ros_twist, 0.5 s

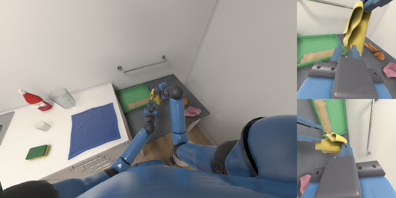R 587 -157 1082, 74 27 -61, 58 21 79, 2. L 553 -118 974, 95 -27 -14, -27 -96 0, 32. Base. Head -10 52. Camera 104 -13 1611, 60 -11 -79, -17 -98 0

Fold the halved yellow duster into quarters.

right_twist: {linear: {x: 0.000, y: 0.000, z: 0.000}, angular: {x: 0.00, y: 0.00, z: 0.00}}
right_gripper: {position: 0.004}
left_twist: {linear: {x: 0.039, y: -0.013, z: -0.006}, angular: {x: 0.00, y: 0.00, z: 0.00}}
left_gripper: {position: 0.026}
cmd_vel: {linear: {x: 0.000, y: 0.000}, angular: {z: 0.000}}
head: {pan: 0.00, tilt: 0.00}
